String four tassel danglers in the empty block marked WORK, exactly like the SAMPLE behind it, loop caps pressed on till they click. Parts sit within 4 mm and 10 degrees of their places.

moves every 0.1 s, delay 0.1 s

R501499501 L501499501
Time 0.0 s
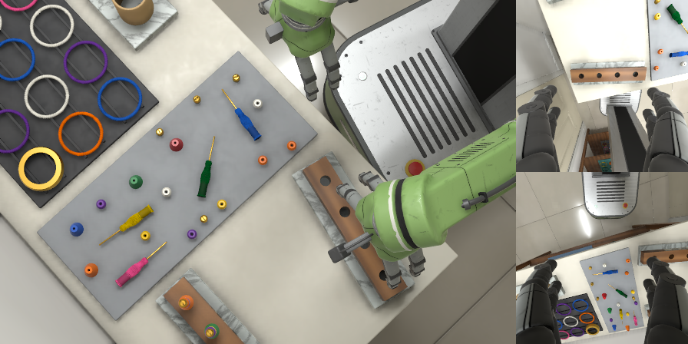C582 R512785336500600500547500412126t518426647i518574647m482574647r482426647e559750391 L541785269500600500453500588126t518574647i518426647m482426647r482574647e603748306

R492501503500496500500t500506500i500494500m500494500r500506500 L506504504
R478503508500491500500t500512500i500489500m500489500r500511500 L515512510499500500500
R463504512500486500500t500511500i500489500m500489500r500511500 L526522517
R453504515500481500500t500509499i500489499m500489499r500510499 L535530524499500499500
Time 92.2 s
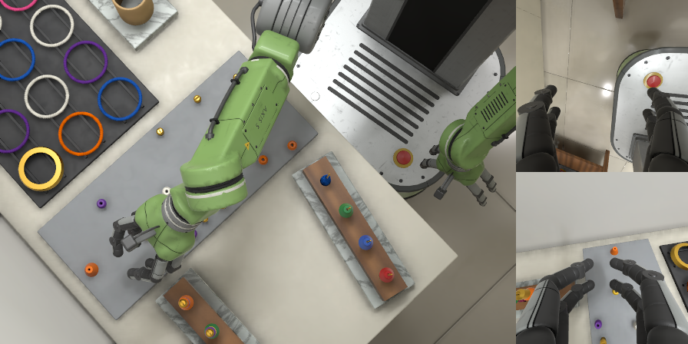C582 R444813259448577464443500582023t518481647i518519647m482519646r482480646e507788347 L605936310518598490420520557126t518574647i518426647m482426647r482574647e623809345

R455512491499502501500
R469513494
R481514496
R492513499
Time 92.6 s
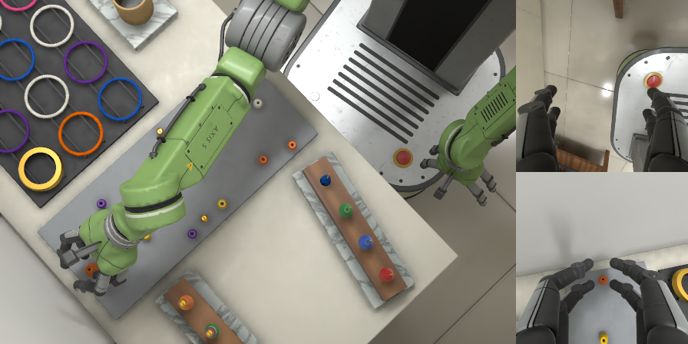C582 R427819255447577465445500584023t518481647i518519647m482519646r482480646e499785342 L605936310518598490420520557126t518574647i518426647m482426647r482574647e623809345

R499509500
R502506501
R501503500
R500501500500501500500
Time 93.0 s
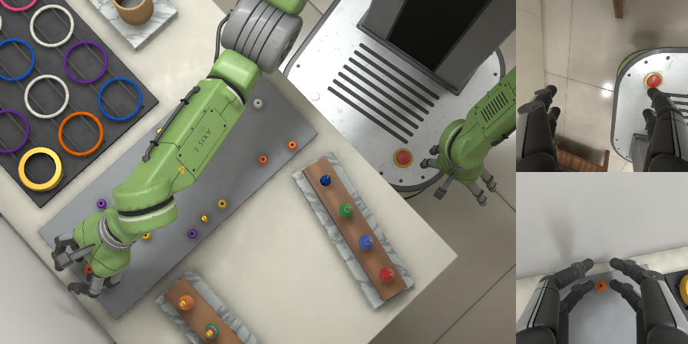C582 R426822255447577465445500584023t518481647i518519647m482519646r482480646e499786342 L605936310518598490420520557126t518574647i518426647m482426647r482574647e623809345

R500500501
hold
R501499501
hold
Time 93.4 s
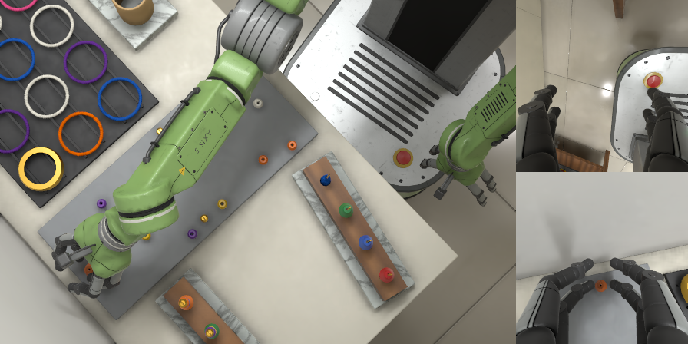C582 R426823255446577465446500584023t518481647i518519647m482519646r482480646e499786342 L605936310518598490420520557126t518574647i518426647m482426647r482574647e623809345

hold
R501499501
hold
R501499500
hold
R501499501
hold
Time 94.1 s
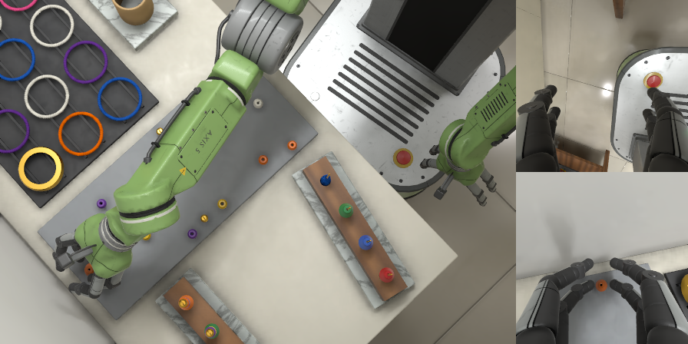C582 R426823255446577465446500584023t518481647i518519647m482519646r482480646e499786342 L605936310518598490420520557126t518574647i518426647m482426647r482574647e623809345

R501505500
R502514498
R502516499
R501511500
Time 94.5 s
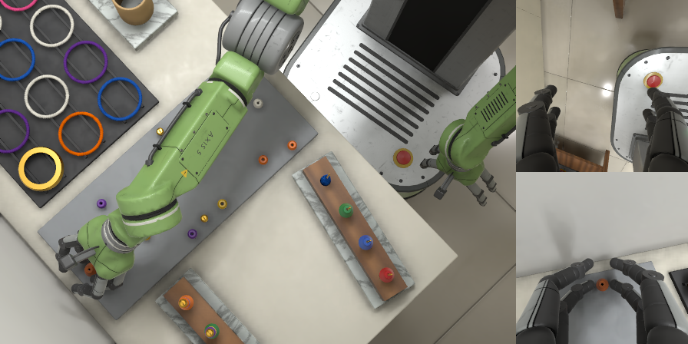C582 R427827254446577466446500584023t518481647i518519647m482519646r482480646e500787342 L605936310518598490420520557126t518574647i518426647m482426647r482574647e623809345

R500506501
hold
hold
Rt500502500i500498500m500499500
Rt500505500i500494500m500495500r500504500
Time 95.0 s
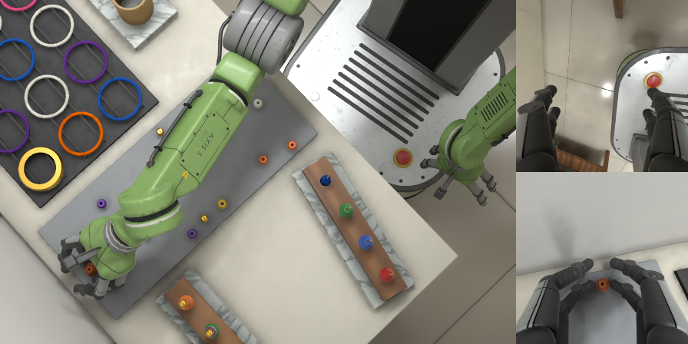C582 R427829254446577465446500584022t518481647i518519647m482519646r482480646e500788342 L605936310518598490420520557126t518574647i518426647m482426647r482574647e623809345

Rt500505500
Rt500505500i500494500m500495500r500504500
Rt500505500i500494500m500495500r500504500
Rt500505500i500494500m500495500r500504500
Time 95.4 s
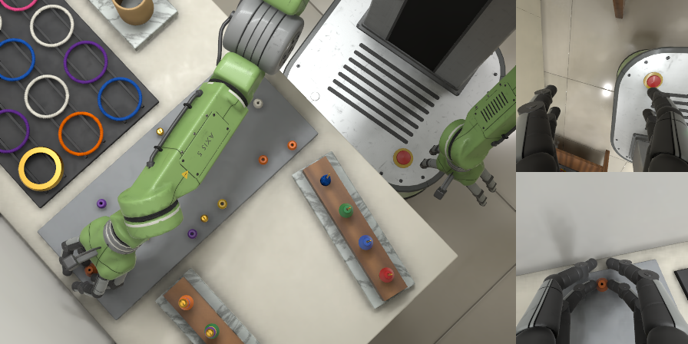C582 R427829254446577465446500584009t518487647i518513647m482514647r482484646e500788342 L605936310518598490420520557126t518574647i518426647m482426647r482574647e623809345

Rt500505500i500494500m500495500r500505500
Rt500505500i500494500m500500499r500499500
Rt500505500r500499500
Rt500502499i500495498m500493498r500506498
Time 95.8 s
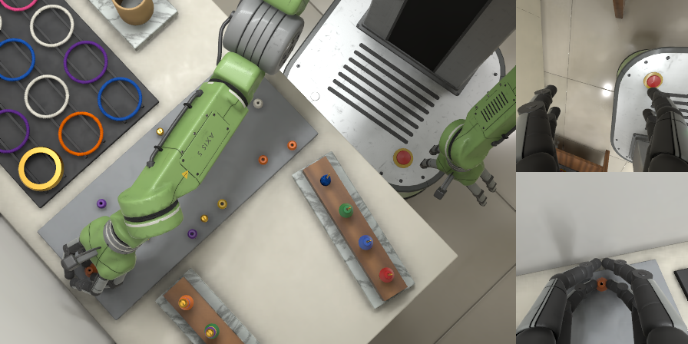C582 R427829254446577465446500584000t518493647i518507648m482513647r482484647e500788342 L605936310518598490420520557126t518574647i518426647m482426647r482574647e623809345

Rt500504497i500492495m500489496r500511496
R502494501t500502498i500495497m500493498r500507498
R504488502
R515482506500499500500t500502499
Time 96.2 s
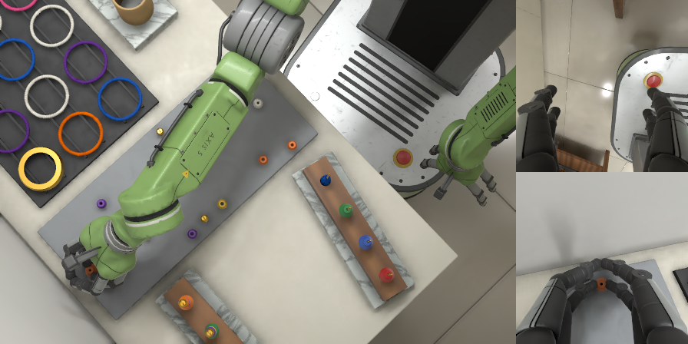C582 R427827254446577465446500584000t518493646i518506646m482512647r482486647e500788342 L605936310518598490420520557126t518574647i518426647m482426647r482574647e623809345

R531478513500498500500
R545477518500498500500
R552478521500498500500
R555480522500498500500
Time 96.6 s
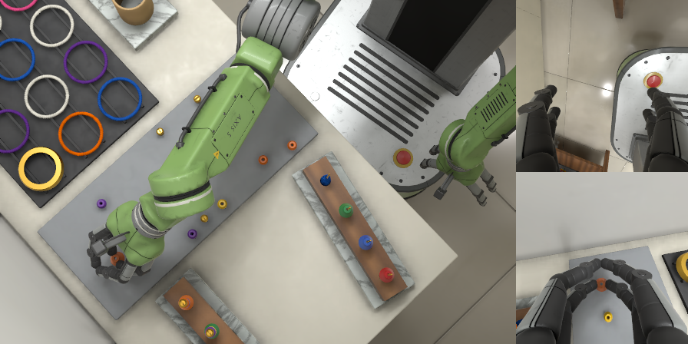C582 R445817261447577463443500582000t518493646i518506646m482512647r482485647e509792351 L606936310518598490420520557126t518574647i518426647m482426647r482574647e623809345

R557481523500498500500
R558481523501498500500
R557481523501498500500
R557482523501498499500
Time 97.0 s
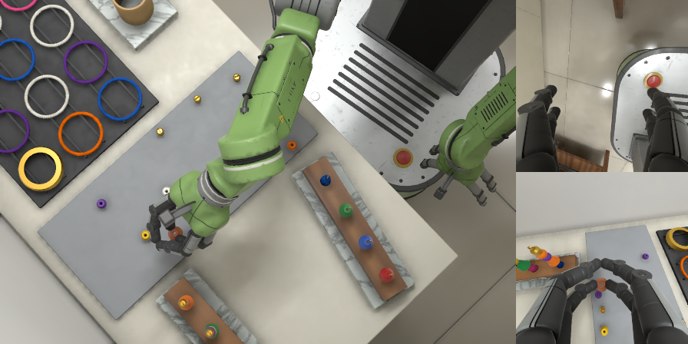C582 R469809271448576461441500580000t518493646i518506646m482512647r482485647e520794363 L605936310518598490420520557126t518574647i518426647m482426647r482574647e623809345

R557482523501498499500
R558481523500498500500
R558481523500498500500
R557482523501498499500
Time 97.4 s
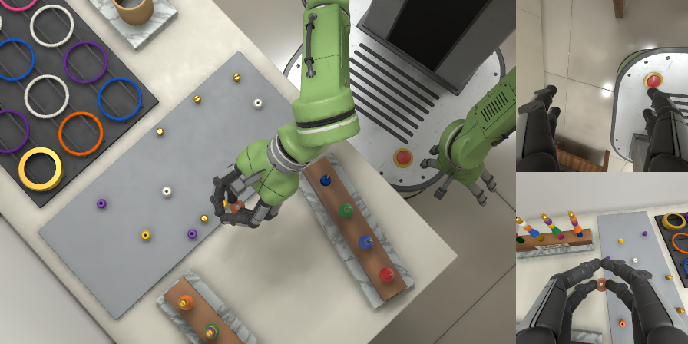C582 R494801281449576459438500578000t518493646i518506646m482512647r482485647e526793373 L606936310518598490420520557126t518574647i518426647m482426647r482574647e623809345

R556484523501498499500
R554487522501498499500
R551491520501498499500t500502499i500497498
R542497516500498500500
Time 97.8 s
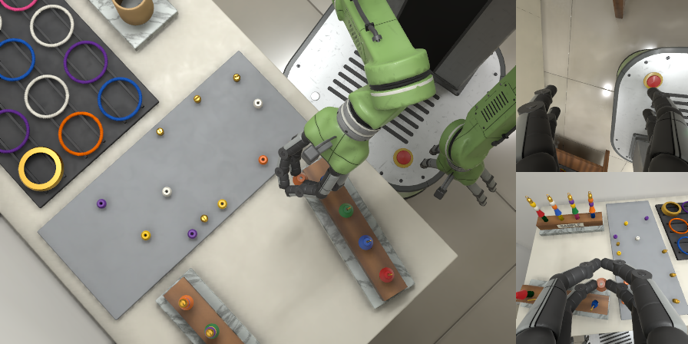C582 R517795290451577458435500576000t518493646i518506646m482512647r482485647e528789378 L606936310518598490420520557126t518574647i518426647m482426647r482574647e623809345

R532504513
R521509509501499499500
R510510504
R503508502
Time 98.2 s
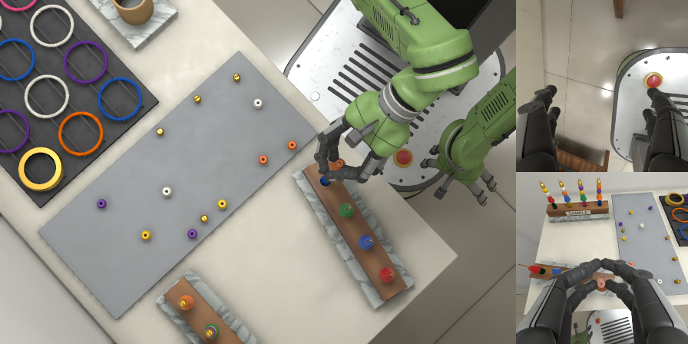C582 R527798294452577458434500575000t518493646i518506646m482512647r482485647e528789380 L606936310517598490420520557126t518574647i518426647m482426647r482574647e623809345

R501504501500500500500
R500502500
R500501500
hold
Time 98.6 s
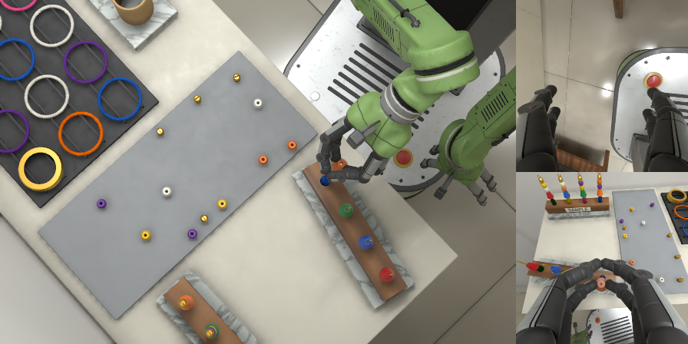C582 R527800294452577458434500575000t518493646i518506646m482512647r482485647e528789381 L606936310518598490420520557126t518574647i518426647m482426647r482574647e623809345

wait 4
R499500500
hold
hold
R495500497
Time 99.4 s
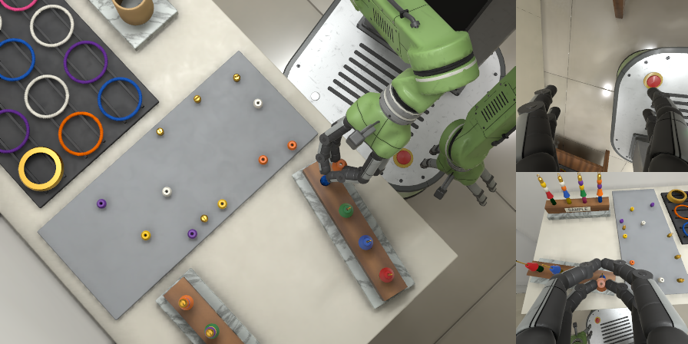C582 R527800294452577458434500575000t518493646i518506646m482512647r482485647e528789381 L606936310518598490420520557126t518574647i518426647m482426647r482574647e623809345

R490500494
R490500494
R492499495
R496501497
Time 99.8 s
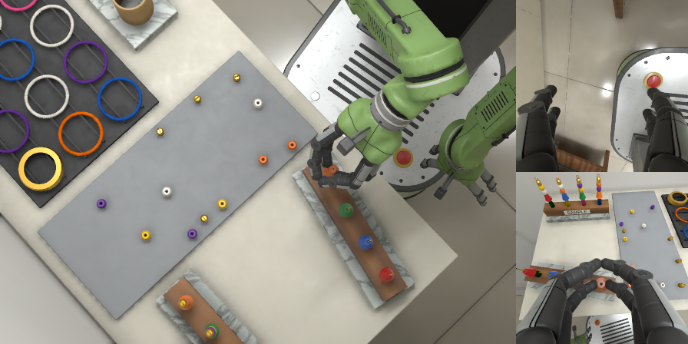C582 R523800291452577458434500575000t518493646i518506646m482512647r482485647e528790379 L606936310518598490420520557126t518574647i518426647m482426647r482574647e623809345

R498503499
R500504500
R500506501
R500511501
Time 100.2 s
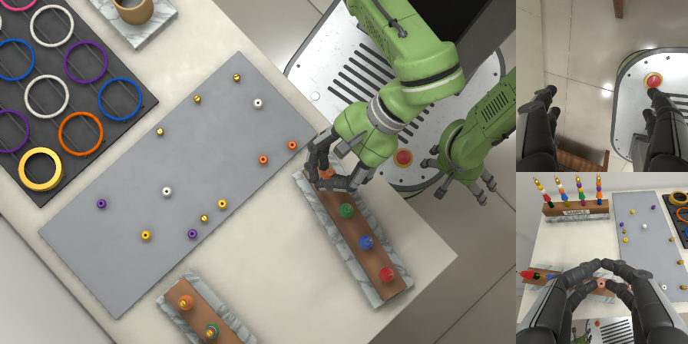C582 R523802291452577458434500575000t518493646i518506646m482512647r482485647e528791380 L606936310518598490420520557126t518574647i518426647m482426647r482574647e623809345

R500516500
R500520500
R500523501
R500520501
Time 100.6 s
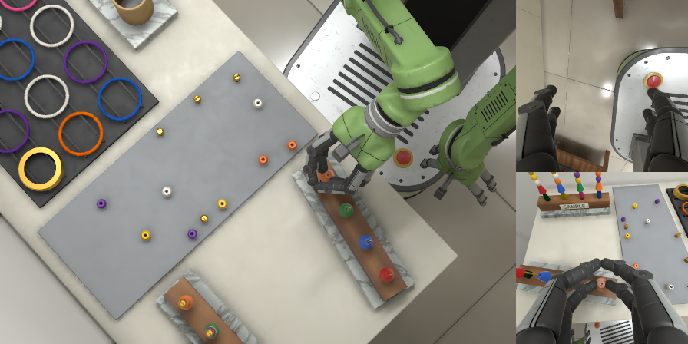C582 R523810291452577458434500575000t518493646i518506646m482512647r482485647e527794382 L606936310518598490420520557126t518574647i518426647m482426647r482574647e623809345

R500513501
R500506500
R500502500
hold
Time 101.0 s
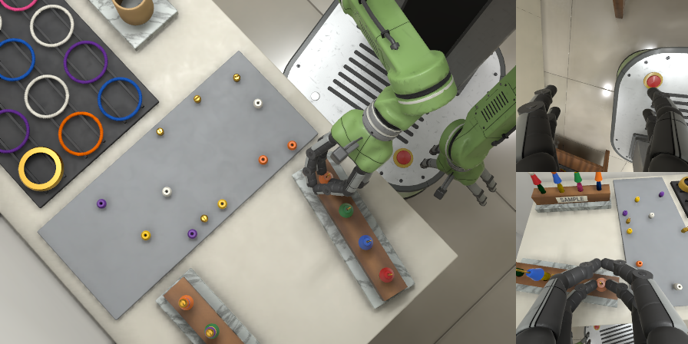C582 R523814291452577458434500575000t518493646i518506646m482512647r482485647e527796383 L606936310518598490420520557126t518574647i518426647m482426647r482574647e623809345

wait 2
Rt500499500i500500499m500497499r500504499
Rt500493500i500508500m500503499r500499499
Rt500489501i500512501m500507500r500496500
Rt500490501i500512501m500507500r500495500
Rr500496500
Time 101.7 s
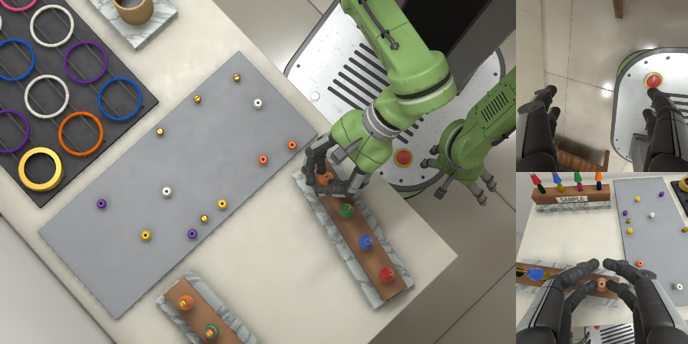C582 R523814291452577458434500575013t518485647i518514646m482515646r482484647e527796383 L606936310518598490420520557126t518574647i518426647m482426647r482574647e623809345

hold
hold
hold
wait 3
R500497501
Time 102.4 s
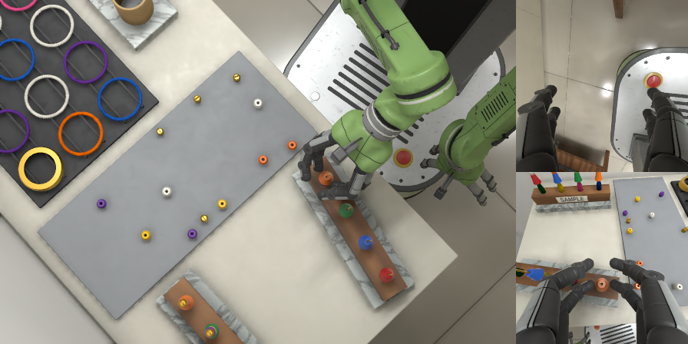C582 R523814291452577458434500575022t518481647i518519646m482519647r482481647e527796383 L606936310518598490420520557126t518574647i518426647m482426647r482574647e623809345

R500487501
R499476501
R497469503
R494468507500502500500
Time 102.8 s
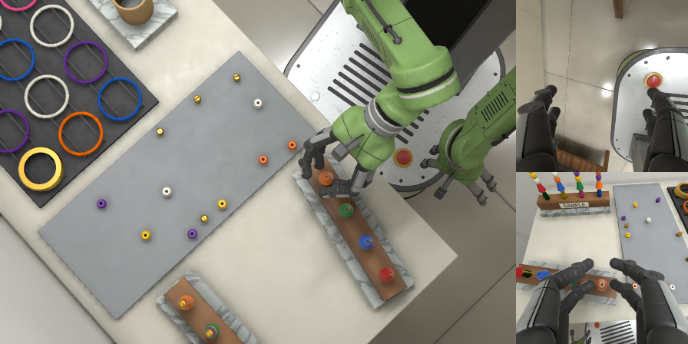C582 R523805291452577458434500575022t518481647i518519646m482519647r482481647e527792381 L606936310518598490420520557126t518574647i518426647m482426647r482574647e623809345

R483476521500504500500
R472487535500506500500
R464498544500508500500
R462507547500509501500
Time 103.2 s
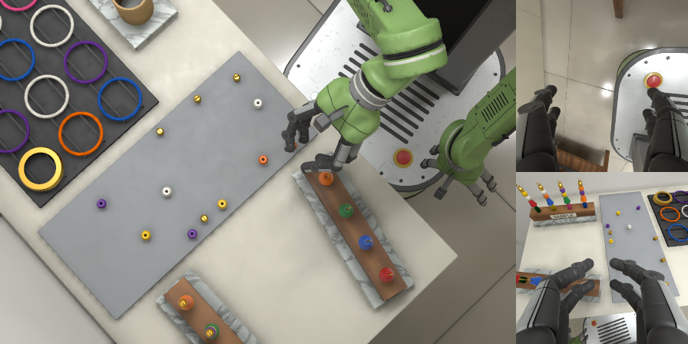C582 R512798304449577461440501580022t518481647i518519646m482519647r482480647e524790392 L606936310517598490420520557126t518574647i518426647m482426647r482574647e623809345

R464516545501509501500e492509544 Le500500500
R467524540501508500500e497514541 Le500499500
R474533532501507501500e500514538 Le500499500
R481539523501505501500
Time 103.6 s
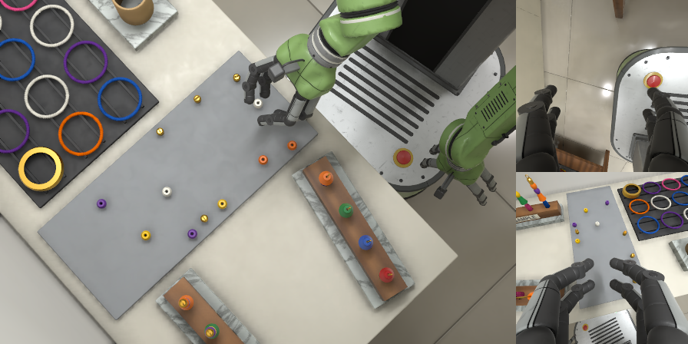C582 R498808321445577467449501586022t518481647i518519646m482519647r482480647e522794410 L605935310517598489420520557126t518574647i518426647m482426647r482574647e623809345

R489537513 L501500500
R496530506500501500500
R499521502
R500513500
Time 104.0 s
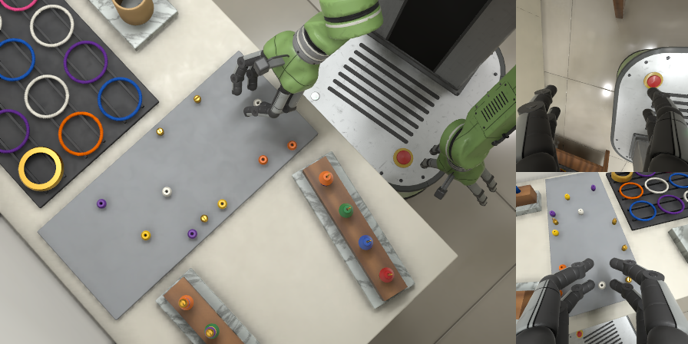C582 R495821325444577469451500587022t518481647i518519646m482519647r482480647e522797418 L606935310518598489420520557126t518574647i518426647m482426647r482574647e623809345

R500507500
R500505500
hold
hold
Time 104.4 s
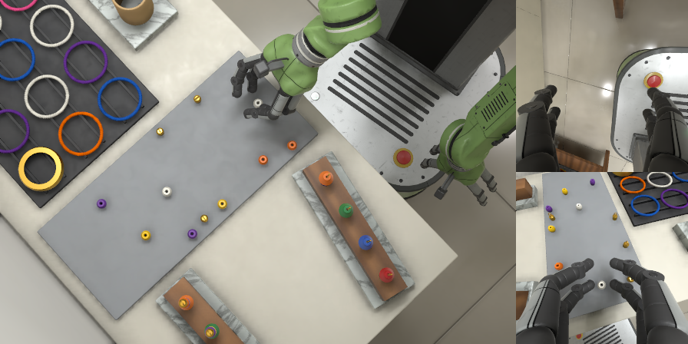C582 R495824325444577469451500587022t518481647i518519646m482519647r482480647e522797418 L606935310518598489420520557126t518574647i518426647m482426647r482574647e623809345

hold
R500509499
R501518499
R501517499
R500511500
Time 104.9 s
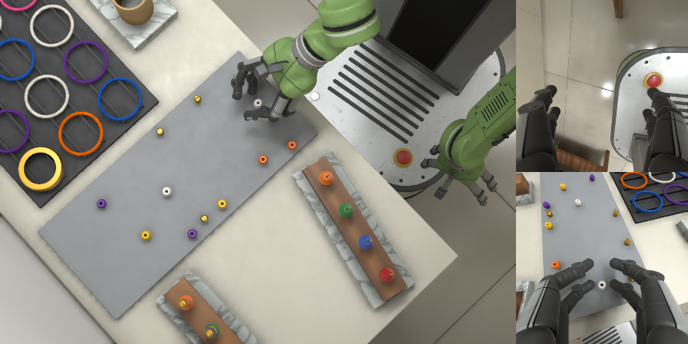C582 R495828325444577469451500587022t518481647i518519646m482519647r482480647e522798419 L606935310518598489420520557126t518574647i518426647m482426647r482574647e623809345

R500506500
R500502500
hold
hold
